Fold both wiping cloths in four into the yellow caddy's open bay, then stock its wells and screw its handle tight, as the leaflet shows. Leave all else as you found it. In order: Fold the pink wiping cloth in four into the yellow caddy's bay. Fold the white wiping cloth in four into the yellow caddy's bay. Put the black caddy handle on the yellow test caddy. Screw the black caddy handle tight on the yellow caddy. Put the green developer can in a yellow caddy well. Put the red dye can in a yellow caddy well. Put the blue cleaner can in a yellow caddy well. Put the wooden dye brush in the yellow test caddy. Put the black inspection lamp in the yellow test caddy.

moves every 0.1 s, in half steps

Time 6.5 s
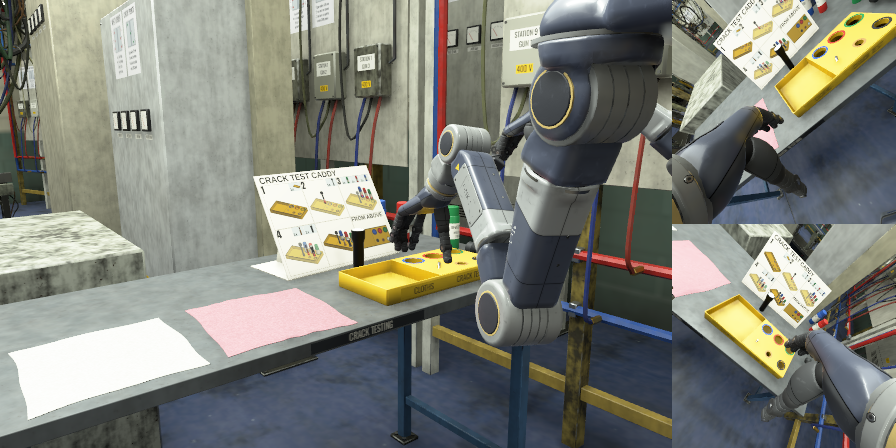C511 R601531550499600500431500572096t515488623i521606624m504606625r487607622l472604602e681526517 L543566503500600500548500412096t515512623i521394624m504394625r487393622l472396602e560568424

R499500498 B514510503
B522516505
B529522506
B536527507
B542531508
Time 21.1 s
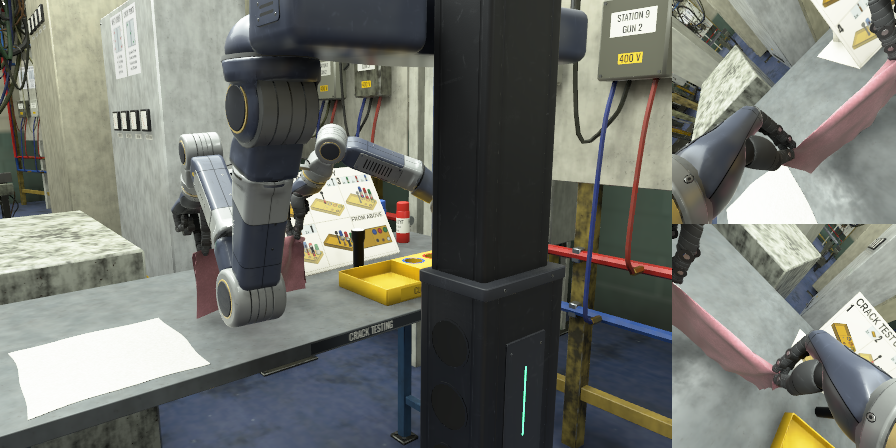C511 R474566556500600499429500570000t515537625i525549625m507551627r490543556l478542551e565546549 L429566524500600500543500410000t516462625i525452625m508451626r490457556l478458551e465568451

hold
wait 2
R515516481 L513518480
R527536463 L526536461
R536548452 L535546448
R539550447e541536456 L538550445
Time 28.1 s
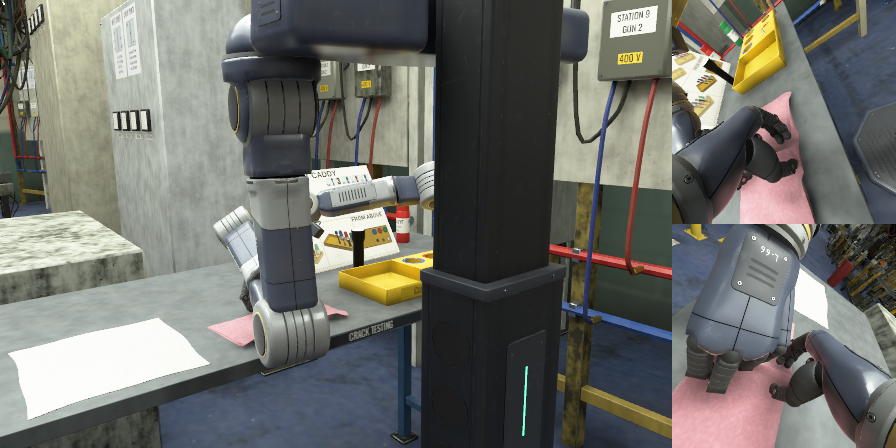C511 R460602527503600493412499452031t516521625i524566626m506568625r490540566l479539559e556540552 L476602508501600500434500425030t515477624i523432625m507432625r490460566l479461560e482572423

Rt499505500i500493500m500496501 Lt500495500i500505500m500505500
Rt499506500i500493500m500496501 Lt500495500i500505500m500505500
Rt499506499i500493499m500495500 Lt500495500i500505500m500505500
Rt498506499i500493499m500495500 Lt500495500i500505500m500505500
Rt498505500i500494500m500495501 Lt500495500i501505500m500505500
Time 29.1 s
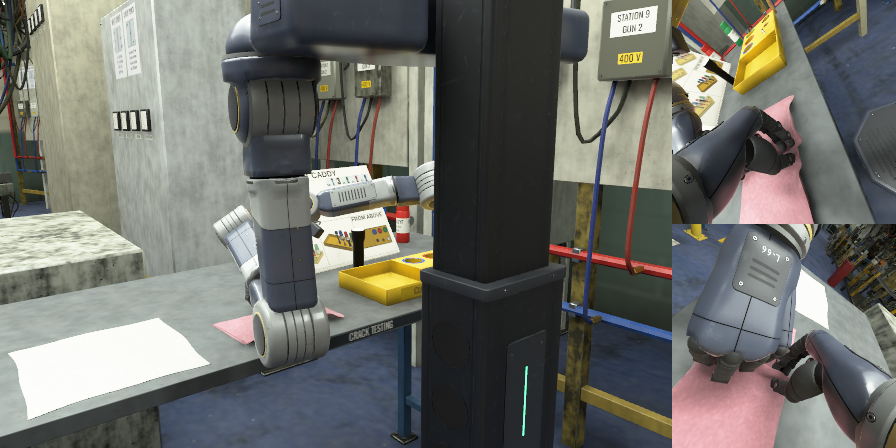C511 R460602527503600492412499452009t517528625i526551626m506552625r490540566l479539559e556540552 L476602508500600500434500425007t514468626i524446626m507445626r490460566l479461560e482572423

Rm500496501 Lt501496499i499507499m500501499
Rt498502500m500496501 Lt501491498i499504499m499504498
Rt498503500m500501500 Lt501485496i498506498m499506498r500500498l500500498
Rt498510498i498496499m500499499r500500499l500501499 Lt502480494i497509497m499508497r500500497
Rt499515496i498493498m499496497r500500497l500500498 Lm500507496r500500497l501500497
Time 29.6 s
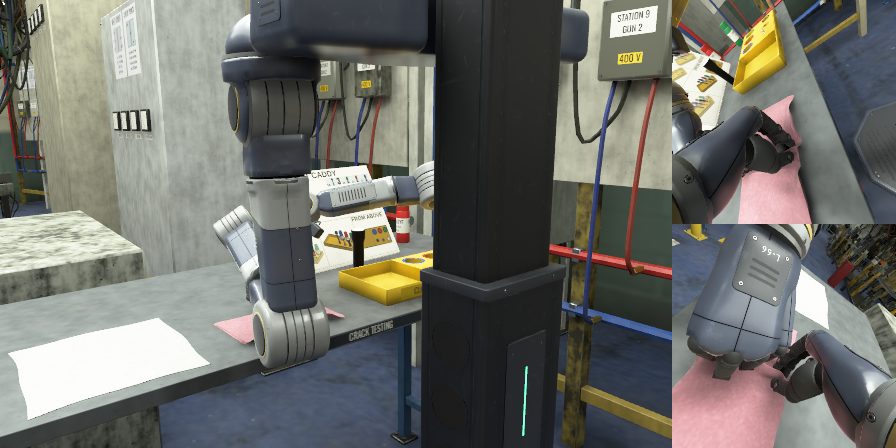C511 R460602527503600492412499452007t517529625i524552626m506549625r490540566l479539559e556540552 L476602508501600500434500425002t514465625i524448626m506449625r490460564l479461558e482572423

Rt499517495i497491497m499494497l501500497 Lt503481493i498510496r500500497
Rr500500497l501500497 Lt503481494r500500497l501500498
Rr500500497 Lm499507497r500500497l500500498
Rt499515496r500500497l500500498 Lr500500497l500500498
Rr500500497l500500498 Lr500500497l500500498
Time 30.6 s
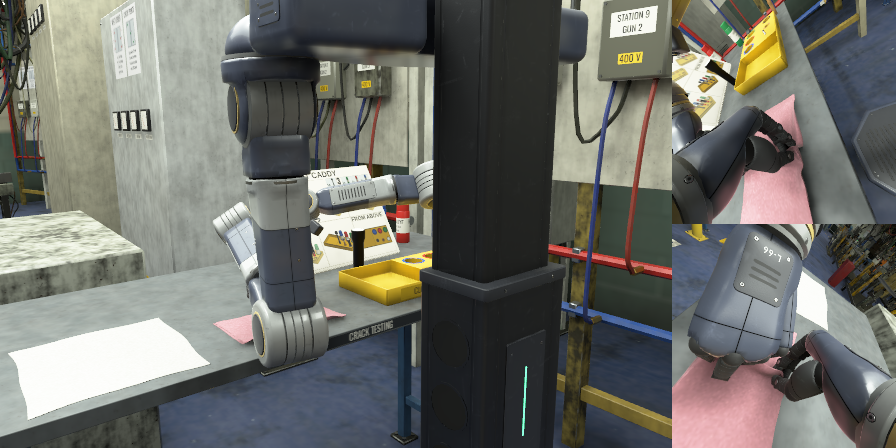C511 R460599527504600492412500452000t518533624i524549625m506546623r490541557l479540552e556540553 L476599508501600499434500425000t514464625i525449626m507449625r490459557l478459552e482572424

R504428505t498514496 L512432505r500499499l500499499
R509416508r500501499l500501499e507460525 L514420506500500500500r500498499
R512406513r500501499 L516408512
R518402520i498492497r500502499 L520404517
R532408532t498515495m499496498 L533412528
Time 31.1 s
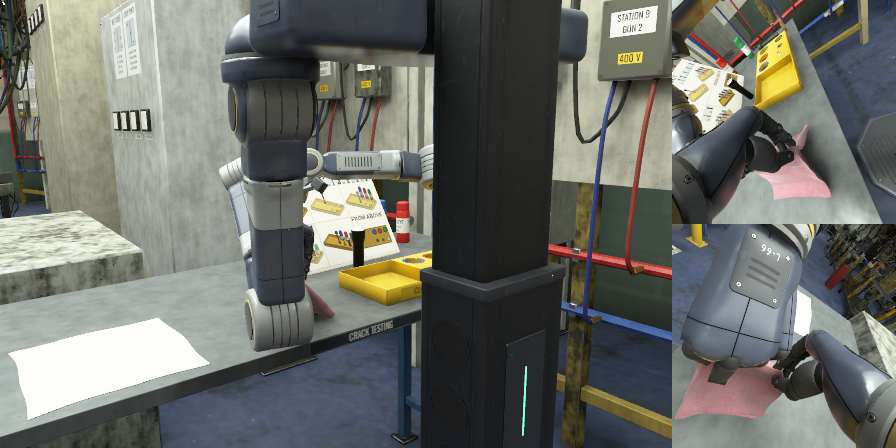C511 R464576530503600493412499452000t518533624i524549625m506546623r490543556l478542551e559530559 L480575512500600500434500425000t514464625i525449626m507449625r490457556l478458551e477572436

R548424544500502500500e547466517 L547428540500502500500
R565452558500504500500e565476510 L563458552500504500500
R578480567500504500500m500495498 L576484559500504500500
R583500569500504500500 L581502564499506498500
R581508568500504500500 L577512563
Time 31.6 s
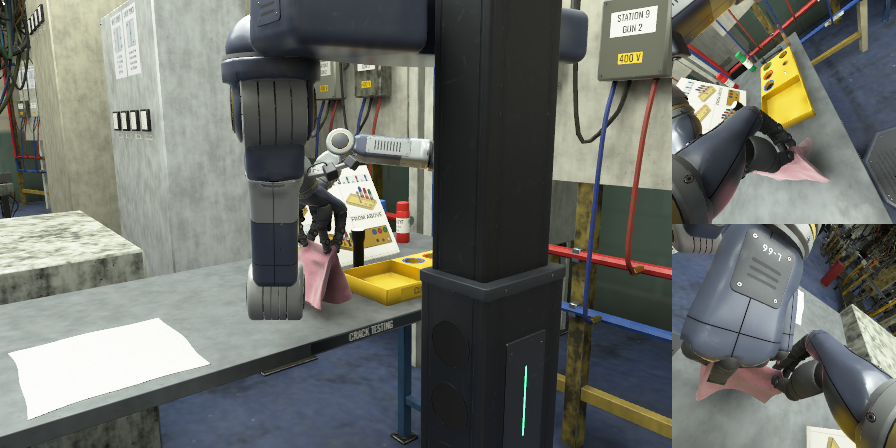C511 R483569547502600492411499455000t518533624i525549625m506546624r490543556l478542551e577527559 L498568528501600498431499428000t514464625i525449626m507449625r490457556l478458551e474569454

R567508557501504498500e558502485 L565512552502504499500
R550506543501504498500e541496490 L549510538
R528502523e522496496 L527506519502502499500
R509500508
hold
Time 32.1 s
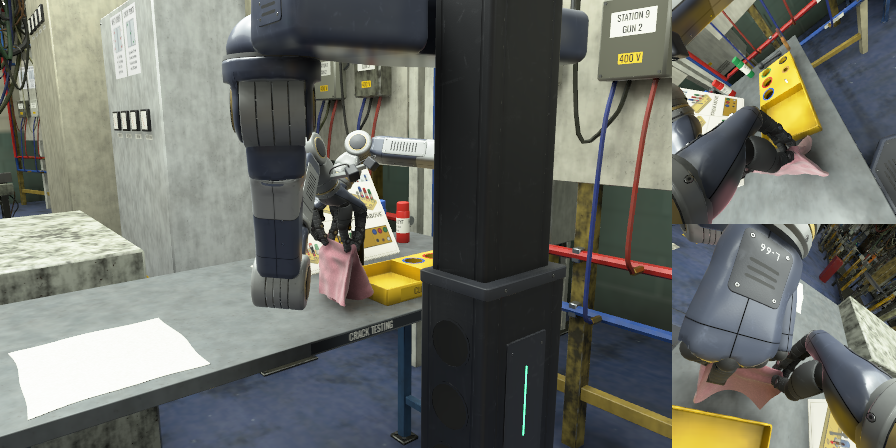C511 R492570555503600492410499457000t518533624i525549625m506546624r490543556l478542551e587528556 L507570535500600499430499429000t514464625i525449626m507449625r490457556l478458551e476566461

L499502496
hold
hold
hold
hold
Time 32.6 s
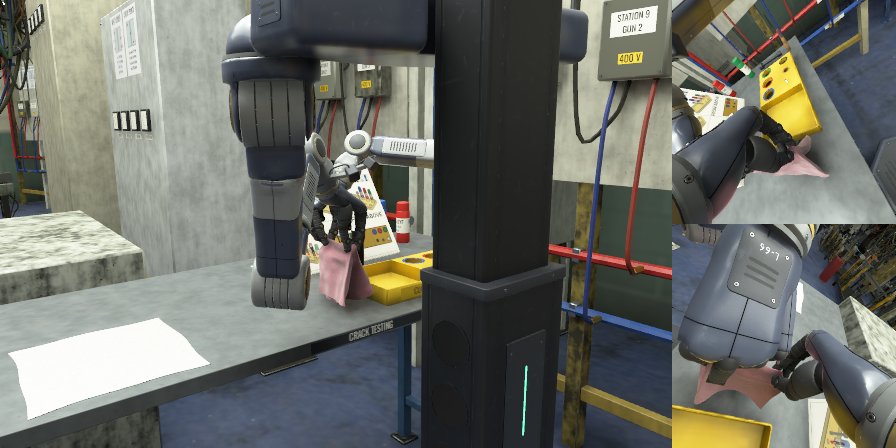C511 R492570555503600492410500457000t518533624i525549625m506546624r490543556l478542551e587528556 L507570536500600499430500429000t514464625i525449626m507449625r490457556l478458551e476566461

hold
hold
hold
hold
hold
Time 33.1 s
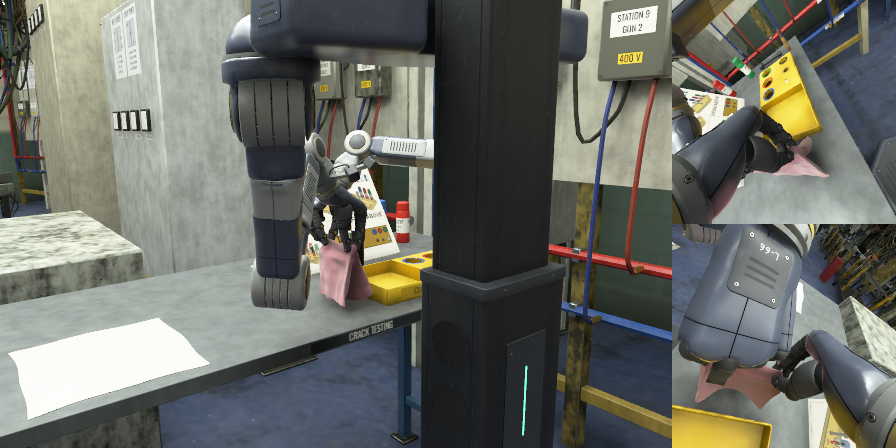C511 R492570555503600492410500457000t518533624i525549625m506546624r490543556l478542551e587528556 L507570536500600499430500429000t514464625i525449626m507449625r490457556l478458551e476566461

hold
hold
hold
hold
hold
hold
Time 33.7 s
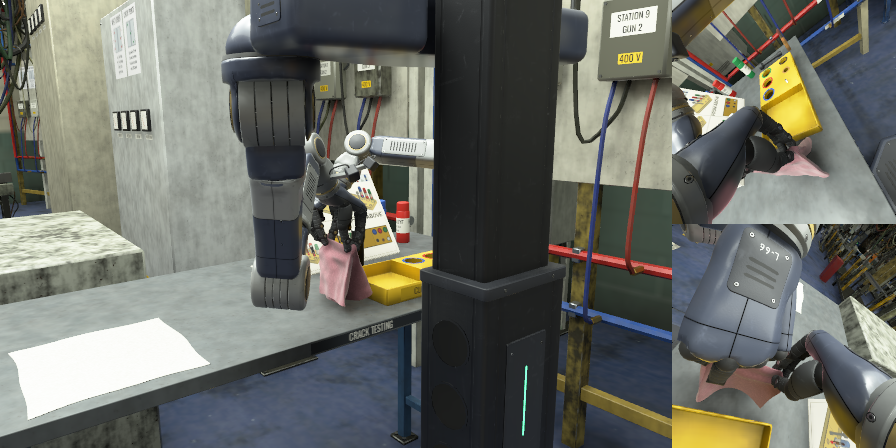C511 R492570555503600492410500457000t518533624i525549625m506546624r490543556l478542551e587528556 L507570536500600499430500429000t514464625i525449626m507449625r490457556l478458551e476566461

hold
hold
R502498501 L501502498
R519502513 L517508509
R537508527 L538512524
R551512537 L551516533
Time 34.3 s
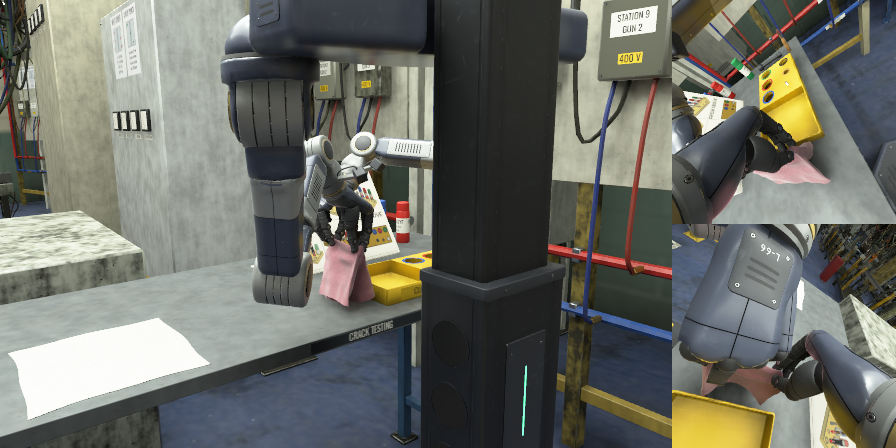C511 R497572558503600493410500457000t518533624i525549625m506546624r490543556l478542551e590529555 L512571539500600499430500429000t514464625i525449626m507449625r490457556l478458551e477565463

R556514542e535502483 L556518535
R558516541e533500484 L557520537
R556518540e528504483 L556522535
R553524537e524508482 L554528534
R551532537e518510484 L551536533
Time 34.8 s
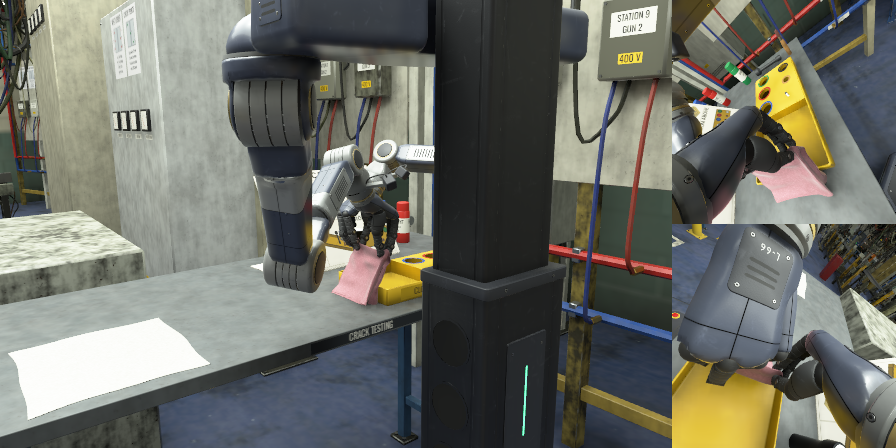C511 R512578569503600492410499457000t518533624i525549625m506546624r490543556l478542551e598530550 L528577550500600499430499429000t514464625i525449626m507449625r490457556l478458551e481561470

R548538536e514510485 L549542531
R548540534e511510486 L546544530
R548542534e509510489 L546546528
R545542533e506508492 L548546528
R545540533 L546544528
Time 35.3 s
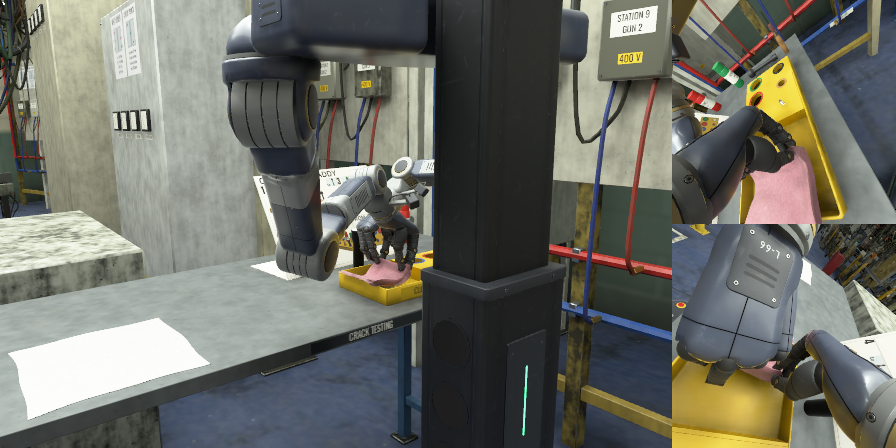C511 R525590578503600492410499457000t518533624i525549625m506546624r490543556l478542551e602533546 L540589559500600499430499429000t514464625i525449626m507448625r490457556l478458551e486557476

R542536529 L541542525
R535532525 L535538519
R527526521 L529532514
R524522518 L525528514
R522520517 L522526512
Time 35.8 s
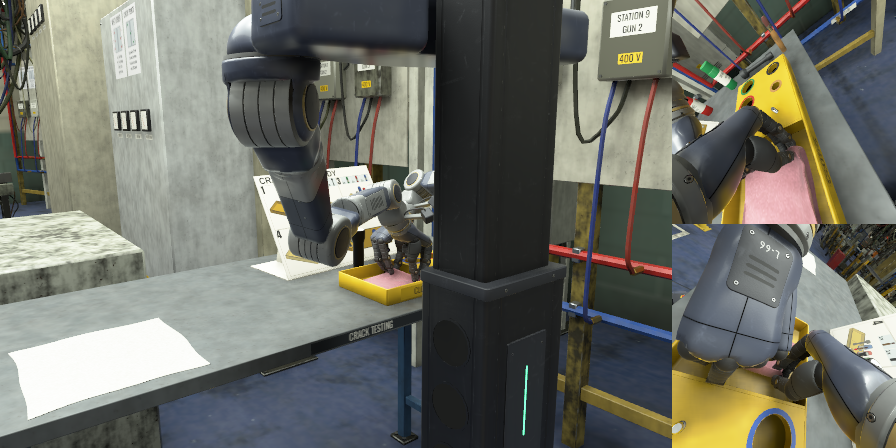C511 R534598585503600492410499457000t518533624i525549625m506546624r490543556l478542551e601536545 L549597566500600499430499429000t514464625i525450626m507448625r490457556l478458551e492552481

R514512511 L514516506
L506510498
hold
hold
R498500501 L501508496
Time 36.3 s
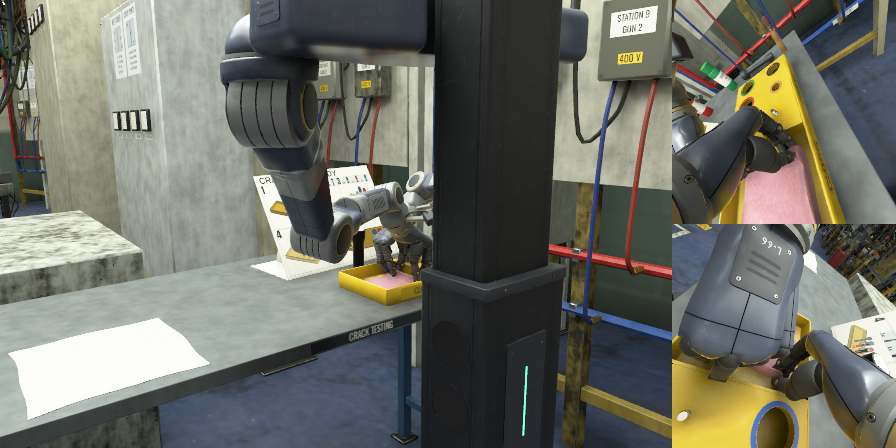C511 R535599585503600492410500457000t518533624i525549625m506546624r490543556l478542551e601536545 L550598566501600500430501429000t514465625i525450626m507451625r490457556l478458551e493551482

R495498497t498511497i498497499m500501500r500499502l500499501 L498506494t502486495i498503498m499500498r500501502l500501501
R493496496t497503499i500508501m500511501r500499504l501498505 L495504491t502497498i500493500m500492500r500501504l501502505
R490494495t497497500i499513500m500518502r500497507l501498507 L493498490t501505499i500487500m500486500r500503507l500501505
Rt497496500i500515500m500516501r500498507l501499506 L491472492t501507500i500487500m500486501r500502507l501501506
Rt498495500i499510499r500499505 L487448491500498500500t501507500i499492500m500486502
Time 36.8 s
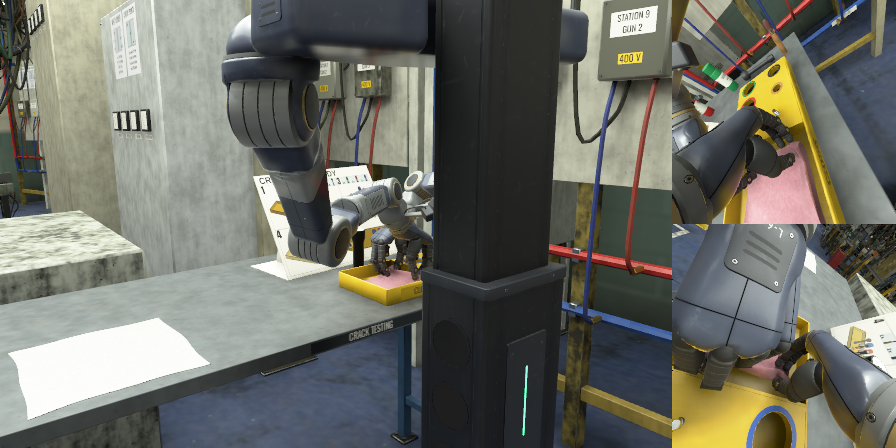C511 R533599585503600493410500457018t515530624i524563626m507563625r490540564l479539558e601536545 L549594565501600500430500429018t515469624i525437625m506437625r490460564l479460557e492553481

R499496496t499498500i500504500m500503500l500500502 L460448476500492500500t500503500m500493501l501501503
Rr500500502 L431462456500488500500i499500500m500499500r500500502
R499496496r500500501 L413478446500484500500m500503500l500500501
Rm500499500 L406494444498482501500
L406502442498482501500
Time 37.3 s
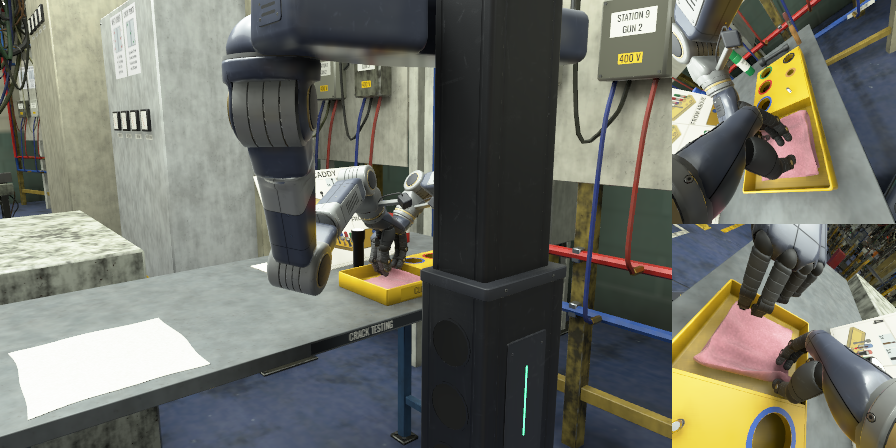C511 R533598585503600493410500457021t514529624i524565625m507564625r490540566l479539559e601536545 L529587553501600500440501420021t515471624i523436625m506436625r490460566l479461560e483562469

L406502442499482502500
L406502442499482502500
L404502443498482501500
L404502443500484500500
R499494496 L406502442501484502500
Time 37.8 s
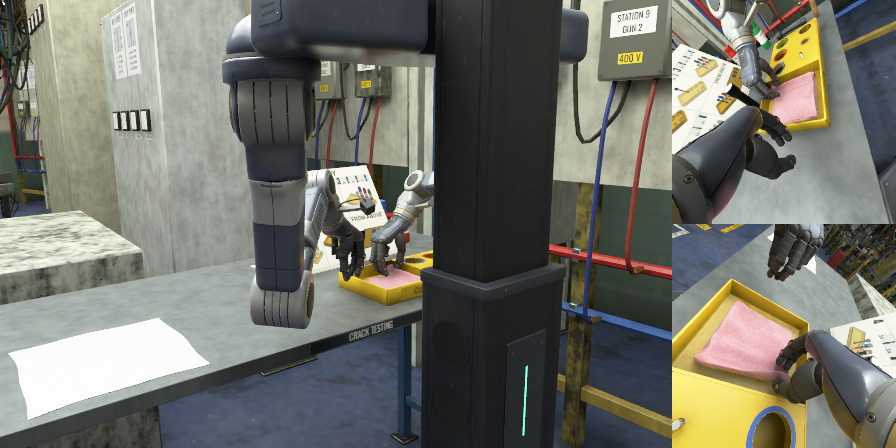C511 R533598585503600493410500457021t514529624i524565625m507564625r490540566l479539559e601536545 L504587538501600500454501411020t515471624i523436625m506436625r490460566l479461560e477570450

R498470494e508484506 L406502442499482502500
R491444490500504500500e516476506 L404502443498482501500
R466444468500512500500e515490495 L403500441498482501500
R440460445502520499500e513504488 L405500440498482501500
R424478433502524499500e506514486 L408500442500482500500
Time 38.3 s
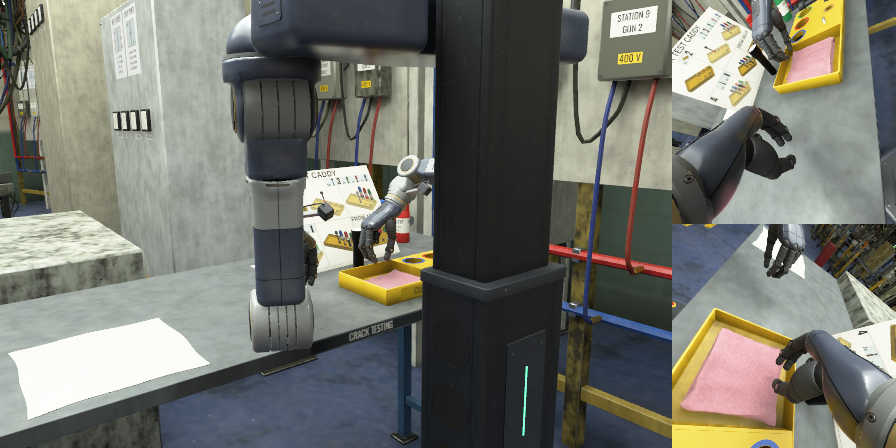C511 R524587577503600493406501467021t514529624i524565625m507564625r490540566l479539559e605534544 L479587523501600500470500405020t515471624i523436625m506436625r490460566l479461560e478572434

R418492428502526499500e497518488 L408502442501482502500
R416498427502528501500e489518493 L406502444499482502500
R416498427502528501500e483518499 L406500444498482501500
R416498429501528502500e473518506 L408500444500484500500
R418498428500526500500 L408500442500484500500
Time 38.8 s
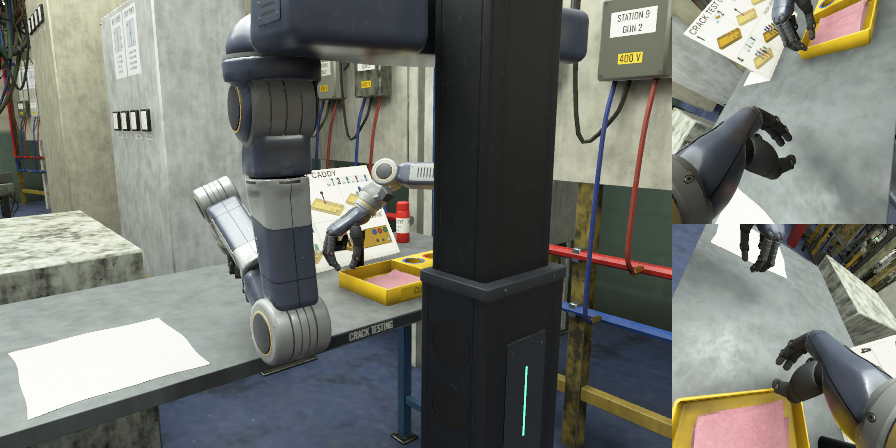C511 R501587558501600494400501492021t514529624i524565625m507564625r490540566l479539559e601538543 L453587508501600500486500401020t515471624i523436625m506436625r490460566l479461560e482572426

R418498426502526499500 L408500442498482501500
R416498427502528501500 L410500443498482501500
R416498429502528501500 L408500444501482502500
R418498428502528499500 L408498444501482502500
R418498426502528499500 L410498443498482501500
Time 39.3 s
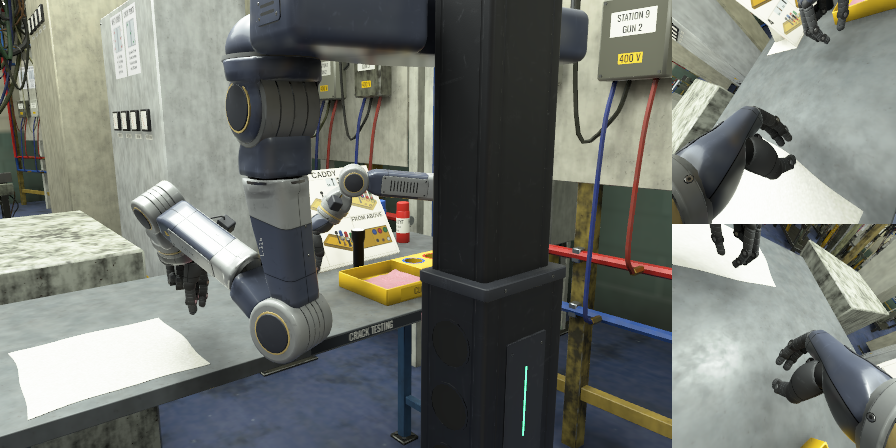C511 R478587538501600495401502517021t514529624i524565625m507564625r490540566l479539559e583546545 L428587493500600500503500400020t515471624i523436625m506436625r490460566l479461560e482572430

R418498428502528501500e400530494 L408500444498482501500
R419498430502528501500e395522491 L409500446500482500500
R419498430502528501500e389516485 L411498445500482500500
R418498426502528501500e383508478 L410498443499484502500
R418498426502528499500e380496475 L410498443499484502500
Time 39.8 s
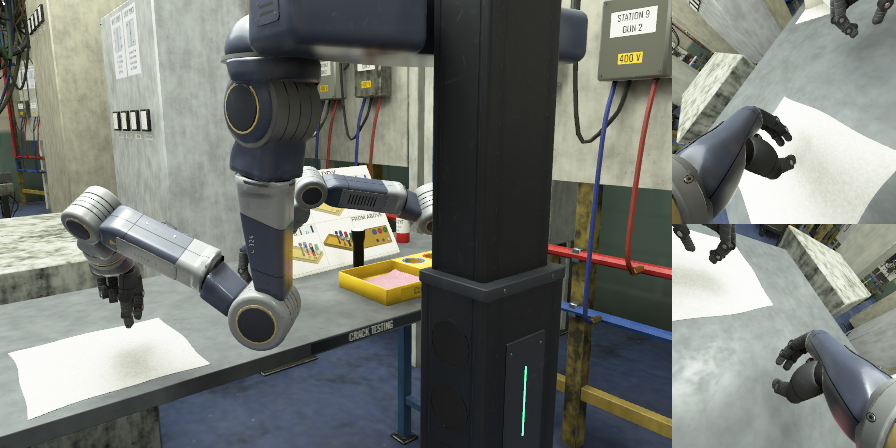C511 R456587519500600497409501542021t514529624i524565625m507564625r490540566l479539559e554552542 L403587478500600500519500402020t515471624i523436625m506436625r490460566l479461560e472572440

R418498428502526499500e380486469 L411498445500482500500
R419498430502526501500e384480461 L411500445500482500500
R418500428502526501500e387474450 L411498445499482502500
R420498428502526501500e390468439 L415498446499482502500
R420496426502528501500e395462427 L433506457501486502500
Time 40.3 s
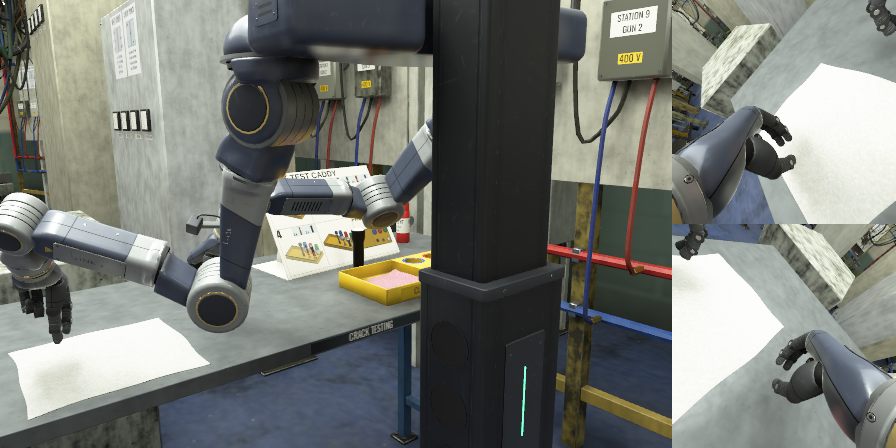C511 R433587500500600499423501563021t514529624i524565625m507564625r490540566l479539559e522546530 L379587463500600500535500406020t515471624i523436625m506436625r490460566l479461560e454566447

R423498429501526502500e405458418 L455514469500490500500
R439506443501520502500 L479510485
R459514460501514502500 L496502495499498502500
R482510480 L504498501
R498502494501502502500
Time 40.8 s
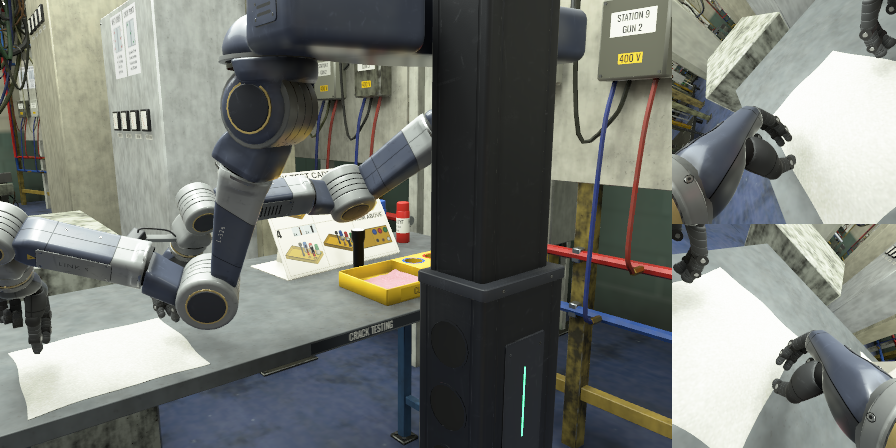C511 R420589489500600500432500574021t514529624i524565625m507564625r490540566l479539559e505538513 L374589460500600500538500408020t515471624i523436625m506436625r490460566l479461560e450565447

R502498499
R501500498
hold
hold
hold
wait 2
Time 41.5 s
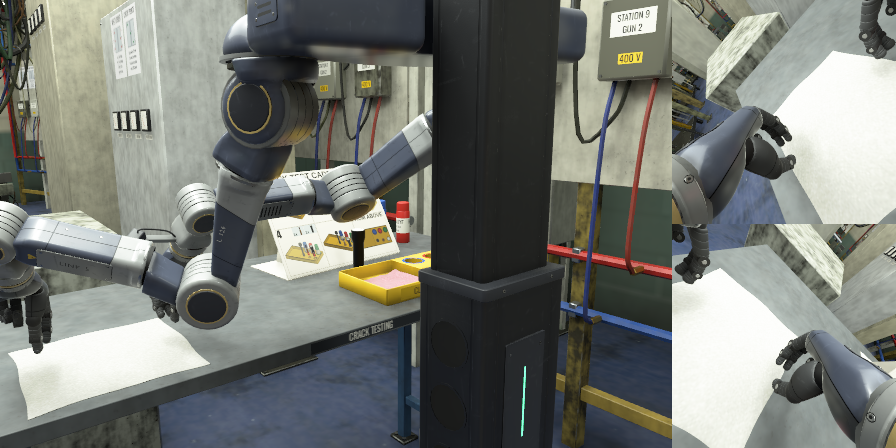C511 R420589489500600500432500574021t514529624i524565625m507564625r490540566l479539559e505538512 L374589460500600500538500408020t515471624i523436625m506436625r490460566l479461560e450565447

hold
R504498501 L504498501
hold
hold
hold
R494492508500496500500t501494500i500506500m500506500
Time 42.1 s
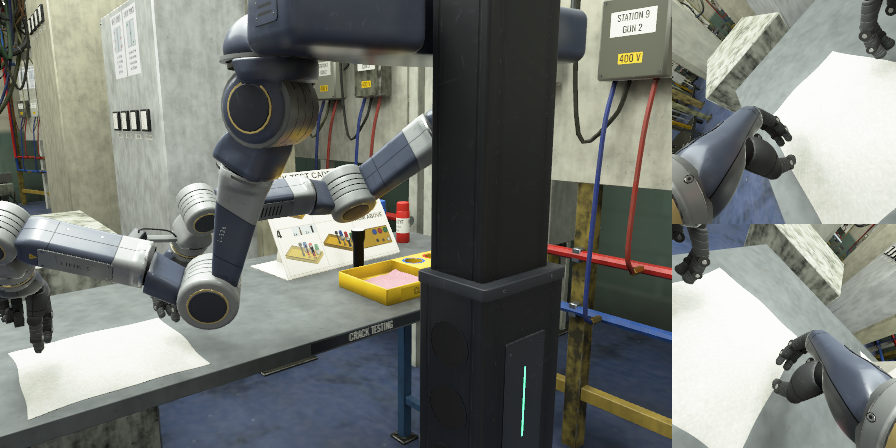C511 R420589489500600500432500573021t514529624i524565625m507564625r490540566l479539559e505538512 L374589460500600500538500408020t515471624i523436625m506436625r490460566l479461560e451565447

R484488517500492500500
R485494519500492500500m500505500
R491506513500494500500t500499500
R498506507
R501502502
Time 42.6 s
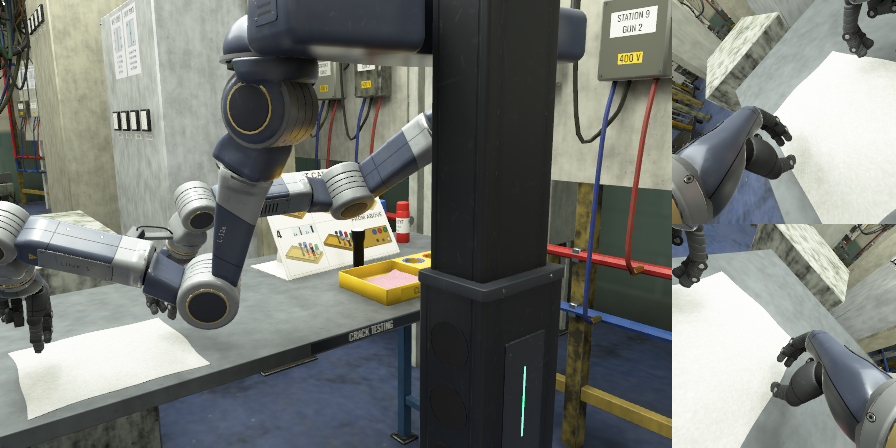C511 R416589493500600500428500570032t515523624i524571626m507570625r490540566l479539559e505537514 L374589460500600500538500408020t515471624i523436625m506436625r490460566l479461560e451565447

hold
R502500499500498500500
hold
hold
hold
R502520499 L498520501500496500500t500506500i500494500m500494500
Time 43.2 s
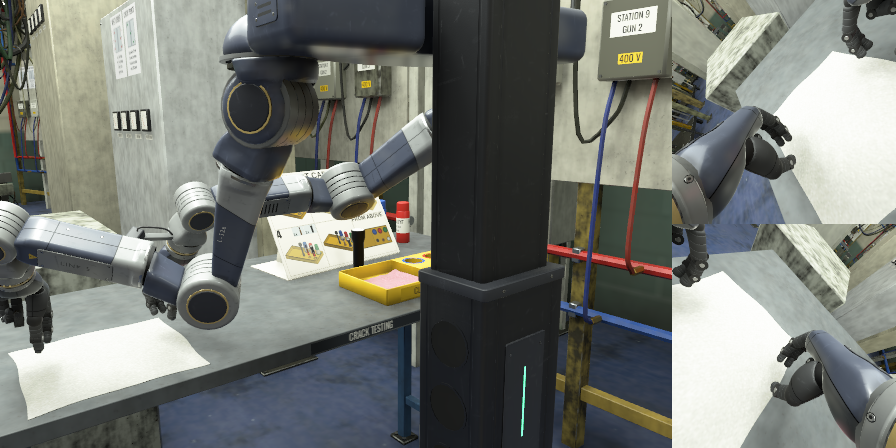C511 R416589493500600500428500569032t515523624i524571626m507570625r490540566l479539559e505537514 L374589460500600500538500408020t515471624i523436625m506436625r490460566l479461560e451565447

R500540500 L492540502500492500500
R500548500 L492548502500490500500
R499544498501498502500 L494544502501492502500
R502536499 L499536502501494502500
R504528499 L501526502
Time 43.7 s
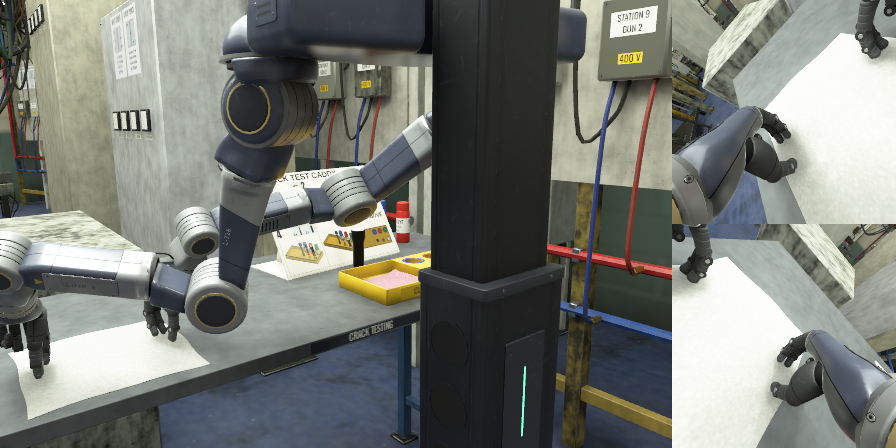C511 R416600493500600500427500569032t515523624i524571626m507570625r490540566l479539559e506540510 L372600461500600500544500410032t515477624i523430625m506430625r490460566l479461560e454566446

R502516499 L502514499
R502504499
hold
Lt501500500
Rt500504500i500495500m500496500 Lt500496500i500504500m500504500
Rt500505500m500495500 Lm500505500
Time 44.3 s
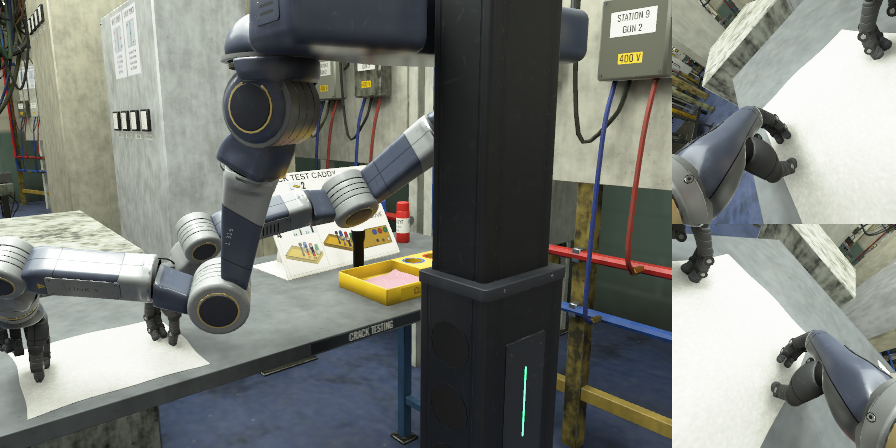C511 R416602493499600500427500568029t514525624i524568626m507568625r490540566l479539559e506540510 L372602461500600500545501411029t515476624i524432625m506432625r490460566l479461560e454567446

Ri500494500m500495500 Lt500496500i500505500m500505500
Rt501504500i500494500m500495500 Lt500496500i500505500m500505500
Rt501504500i500494500m500495500 Lt500496500i500505500m500505500
Rt501504500i500494500m500495500 Lt500496500i500505500m500505500
Rt500504500i499494500m500495500 Lt500496500i500505500m500505500
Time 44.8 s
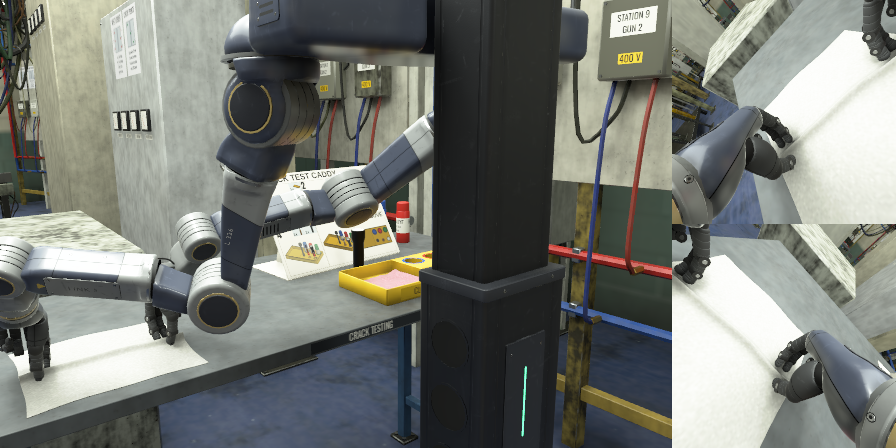C511 R415602493499600500427499568015t515530624i524560626m507560625r490540566l479539559e506540510 L372602461500600500545501411017t515471624i524439625m506440625r490460566l479461560e454567446

Rt500504500i499493500m500495500 Lt500496500i500505500m500505500
Rt500504500i499493499m500495500 Lt500496500i500505500m500505500
Rt500505500i500493499m500495500 Lt501495500i500505500m500505500
Rt500505500i500493499m500495500 Lt501495500i500506500m500505500
Rt500505500m500495500 L503506497t500495500i500506500m500505500
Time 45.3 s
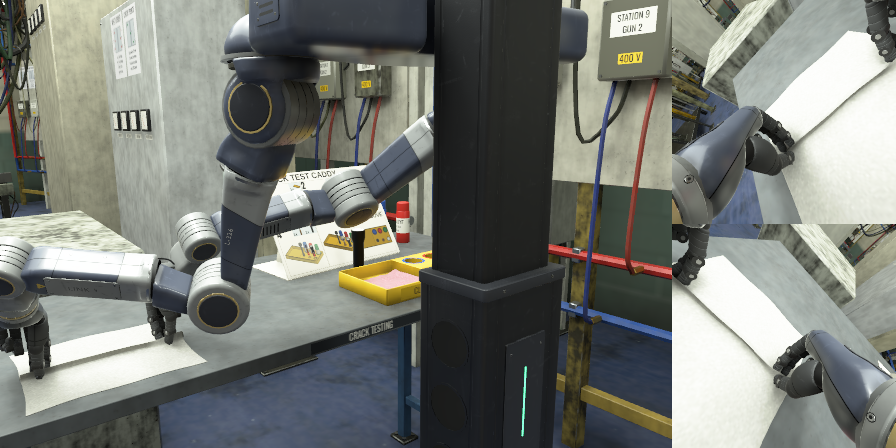C511 R415602493499600500427499568002t515536625i524551626m507553626r490540566l479539559e506540510 L372602461499600501545501411002t515465624i524447626m506448625r490460566l479461560e454567446

Rt500505500i500495499m500494500 Lt500495500i500506499m500505500
Rm500494500 Lt500495500i500506499m500505500
Rt500509497i498495498m499496498r500500499 Lt500494500
Rt501516495i497491497m499493496r500500497l500500498 Lt500493498i498504499m499504498r500500499
Rt501521493i496489496m498491495 Lt501485495i497507497m499507496r500500497l500500498
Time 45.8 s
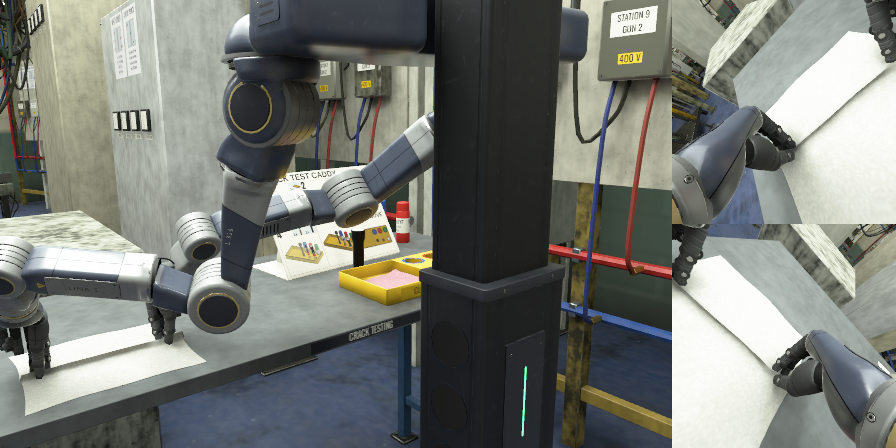C511 R415602493499600500427499568000t515536625i525550626m507550626r490540564l479539558e506540510 L372602461499600501545501411000t515463625i524451625m506450626r490460566l479461560e454567446

Rr500500497l501500497 Lt502481493i496509496m499510495l501500497
Rr500500497 Lr500500497
Rr500500497l501501498 Lr500500497l501499497
Rr500500497l500500498 Lr500500497
Rr500500497l500500498 Lr500500497l500500498
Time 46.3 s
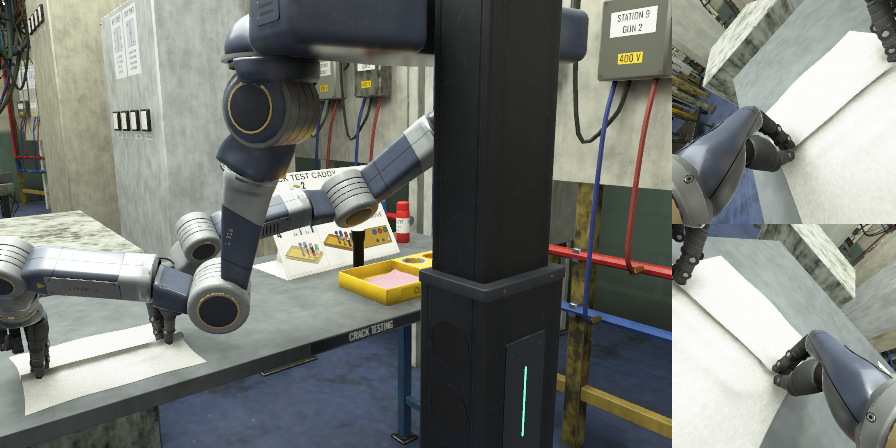C511 R415602493499600500427499568000t515536625i525549625m505550626r490540560l479540554e506540509 L372602461499600500545501411000t516463625i523451625m508451626r490460561l479460555e454567446

Rl500500498 Lr500500497l500500498
R505502503r500501498l500501498 L504504499l500500498
R507484504l500501498 L506486500r500499498l500499498
R511462507e501490525 L509462503r500499498l500499498e493496512
R518440518r499501499l500501499 L517440516
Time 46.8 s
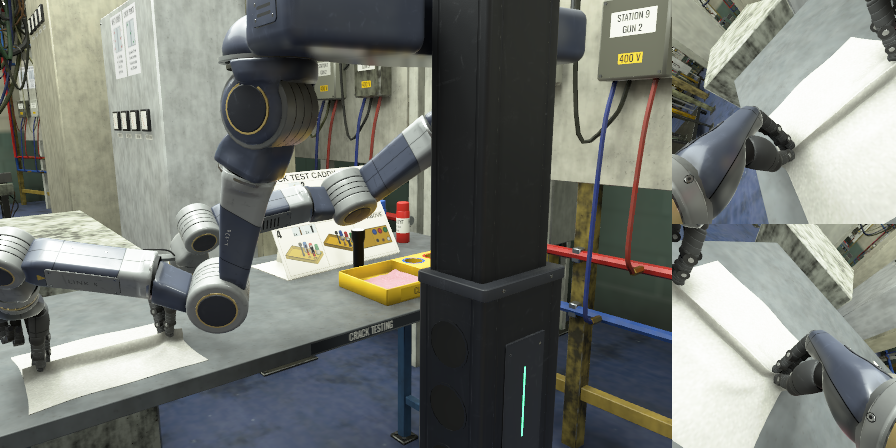C511 R416597494499600500427499569000t515537625i525548625m505549626r490541557l479541552e506539512 L373597462500600500545500411000t516463625i523451625m508451626r490459557l479459552e454566447

R529432529 L527430527r499499499l500499499
R537430535r500501499 L535426533
R538430537r500502499 L536426537r500498499
R539430539 L536428537
R539434541 L539432541
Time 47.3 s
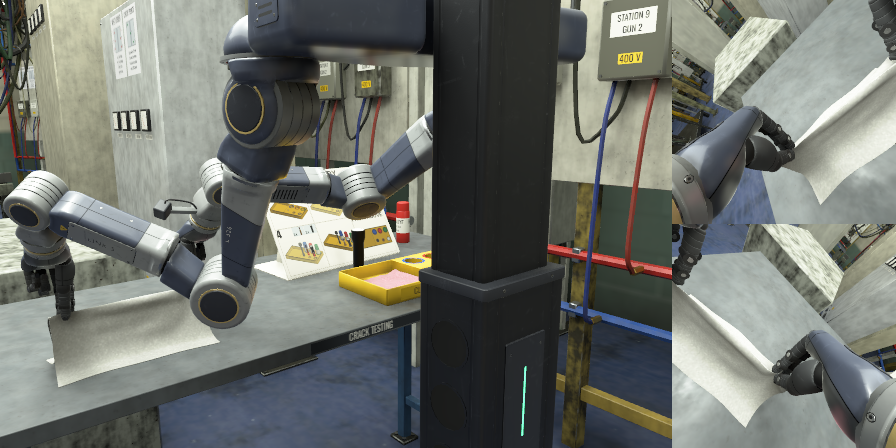C511 R426578504499600500427499569000t515537625i525548625m505549626r490543556l478542551e512539525 L382578472500600500545500411000t516463625i523451625m508451626r490458556l478458551e455566450

R545442547e529494548 L545440547
R552452556e538496549 L551448554
R560464562e547506547 L558460562
R564476567e557514544 L562474567499502498500
R566490568499502498500e564518540 L566486568
